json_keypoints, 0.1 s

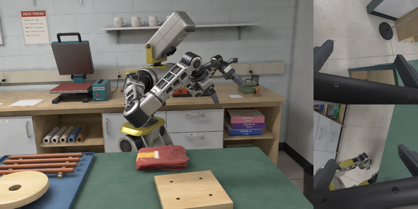R 393 -149 283, 6 66 -75, 81 -47 -35, 110. L 385 377 240, 79 -8 -61, 22 -89 41, 110. Base. Camera 855 -1273 553, -53 81 -25, 84 54 -3
{"right": {"points": [385.3, -228.9, 372.3, 339.7, -119.1, 305.2, 445.6, -179.7, 260.2]}, "left": {"points": [290.8, 386.7, 313.6, 399.5, 319.1, 266.4, 370.6, 434.3, 213.6]}, "base": [0.0, 0.0, 0.000]}

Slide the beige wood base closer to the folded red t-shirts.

{"right": {"points": [392.6, -265.6, 360.6, 360.1, -152.2, 292.0, 430.2, -243.4, 231.3]}, "left": {"points": [290.8, 386.4, 313.7, 399.5, 318.8, 266.5, 370.5, 434.0, 213.7]}, "base": [-0.2, 0.0, 0.000]}
